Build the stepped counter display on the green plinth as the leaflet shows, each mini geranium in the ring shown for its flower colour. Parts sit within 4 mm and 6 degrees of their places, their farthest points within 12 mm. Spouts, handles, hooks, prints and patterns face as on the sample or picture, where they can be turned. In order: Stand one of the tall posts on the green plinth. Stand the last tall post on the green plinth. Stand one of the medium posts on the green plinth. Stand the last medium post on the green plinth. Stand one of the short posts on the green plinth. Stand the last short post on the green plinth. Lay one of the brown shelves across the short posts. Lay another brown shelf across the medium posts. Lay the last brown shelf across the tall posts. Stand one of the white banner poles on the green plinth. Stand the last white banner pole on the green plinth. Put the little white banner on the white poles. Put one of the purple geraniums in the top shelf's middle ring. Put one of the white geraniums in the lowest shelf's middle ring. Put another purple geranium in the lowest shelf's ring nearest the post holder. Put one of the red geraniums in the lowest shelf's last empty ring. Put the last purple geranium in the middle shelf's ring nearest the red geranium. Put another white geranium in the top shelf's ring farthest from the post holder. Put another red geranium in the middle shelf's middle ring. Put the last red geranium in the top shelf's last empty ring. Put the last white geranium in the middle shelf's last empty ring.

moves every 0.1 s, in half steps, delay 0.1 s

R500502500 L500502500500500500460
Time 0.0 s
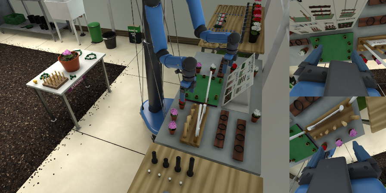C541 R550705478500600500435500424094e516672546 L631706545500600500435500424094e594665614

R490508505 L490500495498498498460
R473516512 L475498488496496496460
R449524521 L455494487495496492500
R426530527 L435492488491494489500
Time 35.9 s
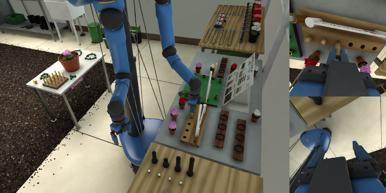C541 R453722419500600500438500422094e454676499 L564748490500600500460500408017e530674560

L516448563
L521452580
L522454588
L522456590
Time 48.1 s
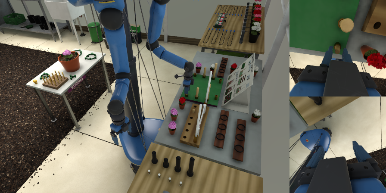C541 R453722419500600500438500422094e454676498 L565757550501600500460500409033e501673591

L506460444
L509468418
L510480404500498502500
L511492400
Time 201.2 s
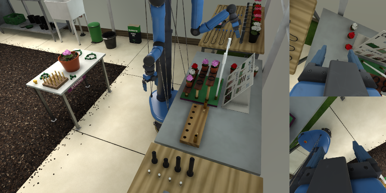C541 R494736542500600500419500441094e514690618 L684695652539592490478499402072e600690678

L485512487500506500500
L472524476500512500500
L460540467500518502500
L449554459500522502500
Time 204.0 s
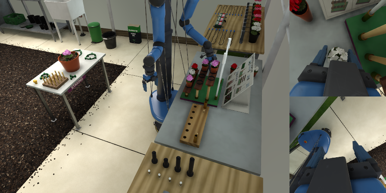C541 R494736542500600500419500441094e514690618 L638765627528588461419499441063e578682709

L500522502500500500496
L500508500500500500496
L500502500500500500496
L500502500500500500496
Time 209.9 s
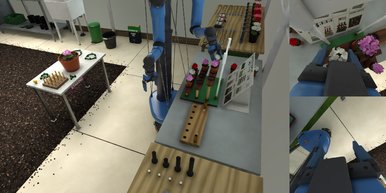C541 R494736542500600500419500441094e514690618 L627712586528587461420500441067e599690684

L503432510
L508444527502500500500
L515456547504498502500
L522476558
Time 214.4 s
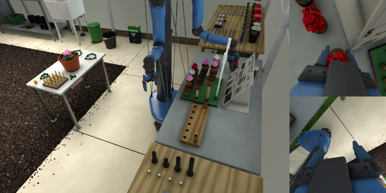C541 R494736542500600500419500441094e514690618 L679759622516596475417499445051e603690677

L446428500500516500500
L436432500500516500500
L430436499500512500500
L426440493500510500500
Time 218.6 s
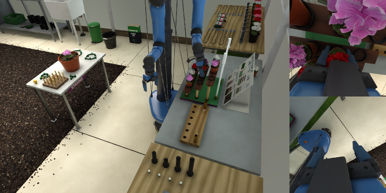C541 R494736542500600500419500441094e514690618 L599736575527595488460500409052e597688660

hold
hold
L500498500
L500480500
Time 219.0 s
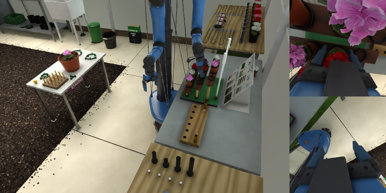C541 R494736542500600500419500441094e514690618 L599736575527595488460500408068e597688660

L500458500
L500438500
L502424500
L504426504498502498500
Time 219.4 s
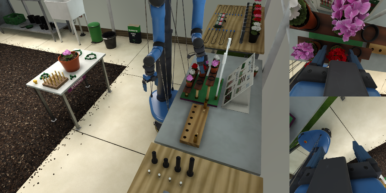C541 R494736542500600500419500441094e514690618 L599724575527595488460500409068e597688659

L507436511496504494504
L520444529495508488500
L533448552493512482500
L544452569491514479500
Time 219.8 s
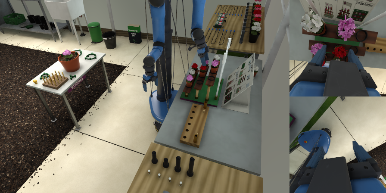C541 R494736542500600500419500441094e514690618 L603709579533593483455499411072e597688660

L549460577489514481500
L551470574491512483500
L554480566493508486500
L562492562493508487500
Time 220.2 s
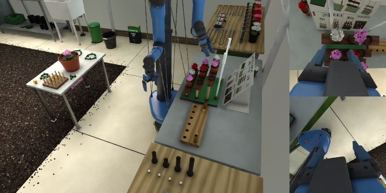C541 R494736542500600500419500441094e514690618 L613701595542586472446499416072e600690678

L570500561493508489500
L578510559495506490500
L584518558495506492500
L587524554496504494500
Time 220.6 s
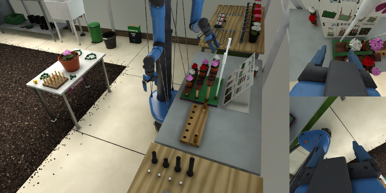C541 R494736542500600500419500441094e514690618 L630701609547582466441499419072e600688699

L589530548496502494500
L591536544
L592540540
L592544538
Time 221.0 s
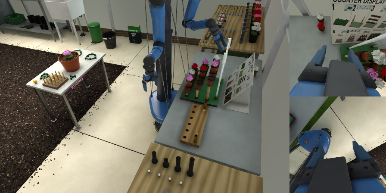C541 R494736542500600500419500441094e514690618 L650708620548579463440499420072e585684709

L594546536502498502500
L594548532504496504500
L594550526506494506500
L593554520507492509500
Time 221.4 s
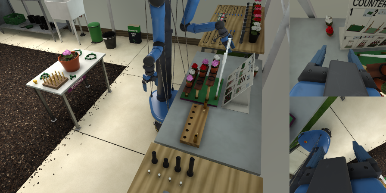C541 R494736542500600500419500441094e514690618 L670717627547581465441499419072e578686696

L591556514507490511500
L580554501507490511500
L569550491509490511500
L560550478509490513500
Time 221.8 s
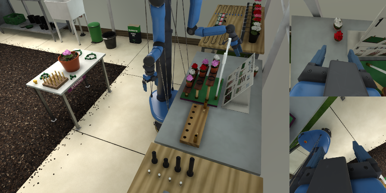C541 R494736542500600500419500441094e514690618 L689729629542586473447499415072e592690683

L554554466509490515500
L551560457509488517500
L547562455509486519500
L532552464509488517500
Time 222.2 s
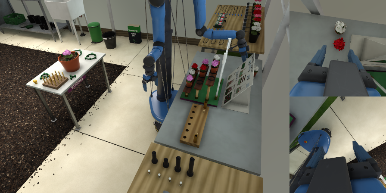C541 R494736542500600500419500441094e514690618 L701741621533593482455499411072e610689673

L517540479505492512500
L507522492502496506500
hold
hold
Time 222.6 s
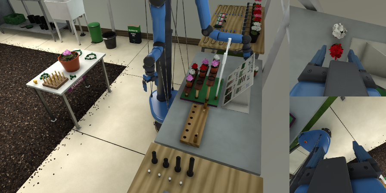C541 R494736542500600500419500441094e514690618 L705748617527596488460499408072e621687666

L498502500500500500500
L500506500
L502520500
L502536500500500500496
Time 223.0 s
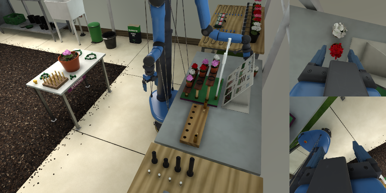C541 R494736542500600500419500441094e514690618 L705749617527595488460499408072e621687666

L500548500
L500556500
L502558500
L502556500500500500496
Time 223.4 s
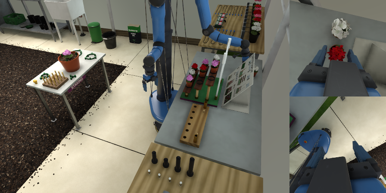C541 R494736542500600500419500441094e514690618 L705760617527596488460499408068e622686665

L500550500
L500538500500500500496
L500522500
L500508500500500500496
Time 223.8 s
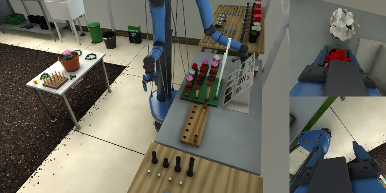C541 R494736542500600500419500441094e514690618 L705769617527596488460500408060e626685663

hold
L500500500500500500496
hold
L500502500500500500496
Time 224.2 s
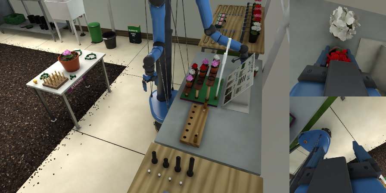C541 R494736542500600500419500441094e514690618 L705769617527596488460500408053e626685663

hold
hold
L500484502
L496466504500504500500
L485452515500516500500
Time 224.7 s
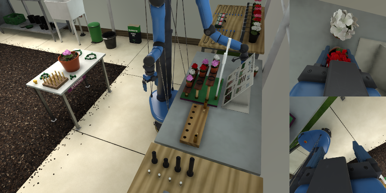C541 R494736542500600500419500441094e514690618 L705767617527596488459500409052e625685663

L474442526500526500500
L466434536500530500500
L459430543500530500500
L457430547500530500500
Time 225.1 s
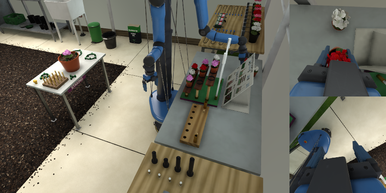C541 R494736542500600500419500441094e514690618 L699753623524596483442500418052e616688670

L455432545500530500500
L455434543500528500500
L457436543500524500500
L455440537500520500500
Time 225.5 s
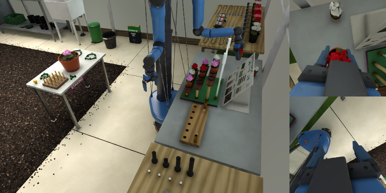C541 R494736542500600500419500441094e514690618 L689737634520595478426500433052e605690676

L452446527500518502500
L447450517502518502500
L443452508502516500500
L440458500500514500500
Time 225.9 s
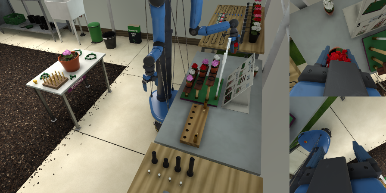C541 R494736542500600500419500441094e514690618 L678724639517596476417500444052e596690680

L434462492500512502500
L429466481500512502500
L426468471500510500500
L422472463500510500500
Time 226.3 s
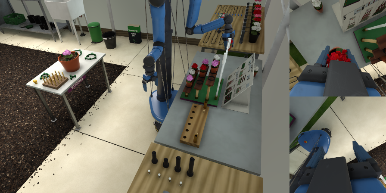C541 R494736542500600500419500441094e514690618 L663715636514596474413500451052e588689684

L421476457498510502500
L421482453498506502500
L421484449500504500500
L422486443
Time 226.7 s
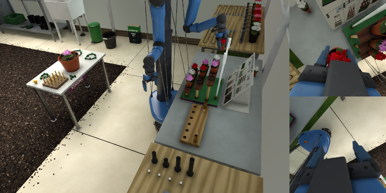C541 R494736542500600500419500441094e514690618 L645710627513596474410500456052e585688692

L424490441
L426494439
L426496435498498502500
L426496433498494502500
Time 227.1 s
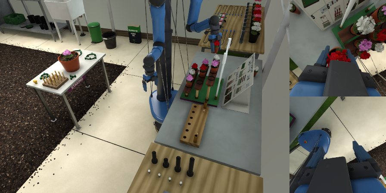C541 R494736542500600500419500441094e514690618 L628707614513596474410501457052e592688696

L426496433500492502500
L428498433500492502500
L430500431500490502500
L433500429500486502500
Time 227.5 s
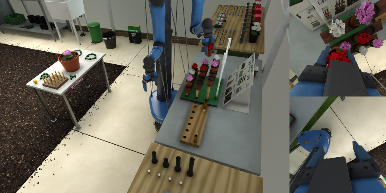C541 R494736542500600500419500441094e514690618 L612706599515596474413500451052e599690686

L435498428500486500500
L437498426498484500500
L441500426498482502500
L449502426500480502500
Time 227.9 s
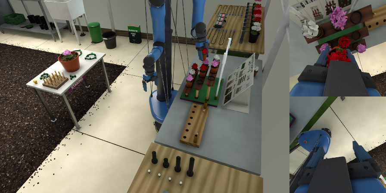C541 R494736542500600500419500441094e514690618 L597705583518595476419500441052e599690668

L459504427500480500500
L473506430498482500500
L488508437498484502500
L506510446500484502500
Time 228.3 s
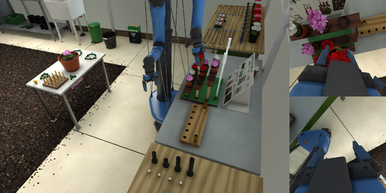C541 R494736542500600500419500441094e514690618 L589706567521595479429500430052e594686652

L523512451500482500500
L543516453500480500500
L557522454498476500500
L565528454498472500500
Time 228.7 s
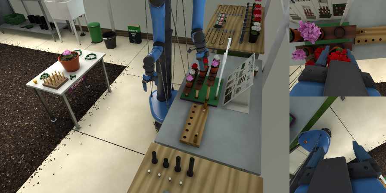C541 R494736542500600500419500441094e514690618 L596709556523596483441500420052e594682641

L565530456500470500500
L548530467500476500500
L527528480498484500500
L513518493498490500500
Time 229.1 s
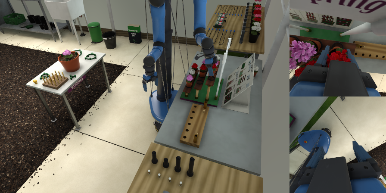C541 R494736542500600500419500441094e514690618 L608716548526596488458500409052e597678633

hold
hold
hold
L498512498
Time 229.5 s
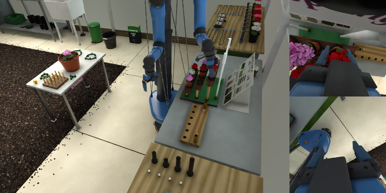C541 R494736542500600500419500441094e514690618 L609717547527596488460499408052e598678633

L496524498
L496526498
L498522500
L500512502
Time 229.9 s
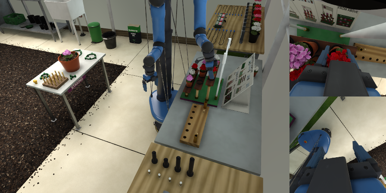C541 R494736542500600500419500441094e514690618 L608721547527596488460500408052e597678633

L500506502
hold
hold
L500504500500500500516
hold
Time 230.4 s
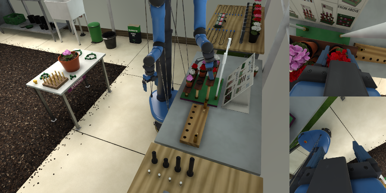C541 R494736542500600500419500441094e514690618 L608722547527596488460499408052e597678633

hold
L500502500
hold
hold
L500490500
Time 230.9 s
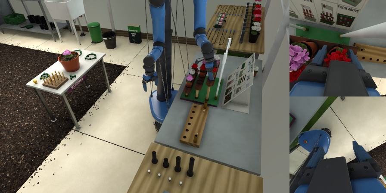C541 R494736542500600500419500441094e514690618 L608722547527596488460499408068e597678633

L500470500
L500446500500502498500
L500426500
L502424502
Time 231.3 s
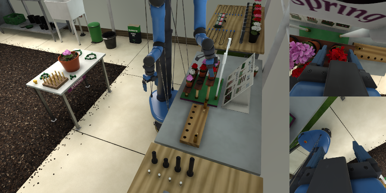C541 R494736542500600500419500441094e514690618 L608713547527595487459500409068e597677632

L504434504500502498500
L509446517496506494504
L518458535495510488500
L528470558493512484500
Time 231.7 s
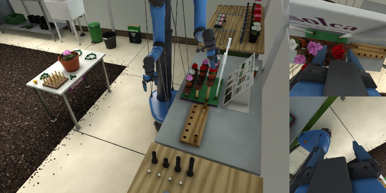C541 R494736542500600500419500441094e514690618 L610698549530594484456499410068e597676631

L537476579491516483500
L542484591491516483500
L544492595491516483500
L544496595491514483500
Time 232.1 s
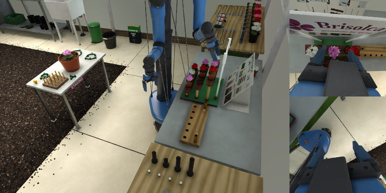C541 R494736542500600500419500441094e514690618 L618693567539588474446499416072e598684647

L544500593491512485500
L546504589493510487500
L553508584493510489500
L559512578495508492500
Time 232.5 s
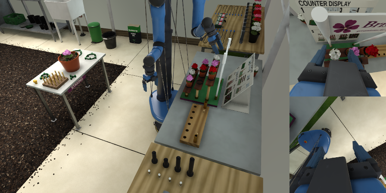C541 R494736542500600500419500441094e514690618 L628693587544582464438499422072e600690672

L565516572496506494500
L570520565496504494500
L575524555496504494500
L581528547
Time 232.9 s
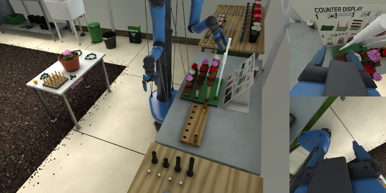C541 R494736542500600500419500441094e514690618 L643696603546579459434500425072e596689693

L587532542498500498500
L592536536
L596538530502498500500
L599540523504496502500
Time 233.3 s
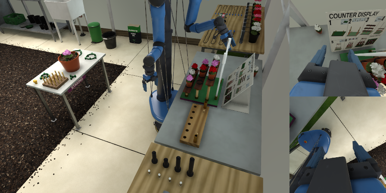C541 R494736542500600500419500441094e514690618 L663703612546578458433499426072e588688694

L599544517504496504500
L599546515506494504500
L599548513508492507500
L598550510507490509500
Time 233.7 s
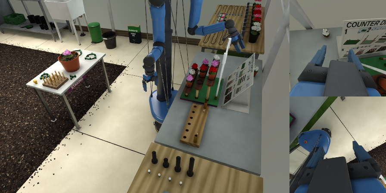C541 R494736542500600500419500441094e514690618 L685712616545581462436500423072e594690683

L596552508507488511500
L592554502509486513500
L586558498509486513500
L575560491509486513500
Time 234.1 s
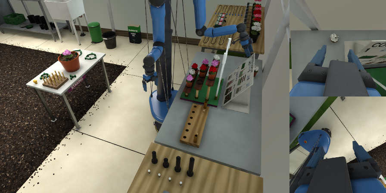C541 R494736542500600500419500441094e514690618 L706724617541586471443499418072e610689673

L559558482509486513500
L546562473509486515500
L538572466511484517500
L530572472509484517500
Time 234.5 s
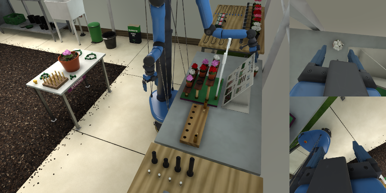C541 R494736542500600500419500441094e515690618 L718738613534592481453499412072e626685664

L517558483507488513500
L507536492505492508500
L502514496
hold
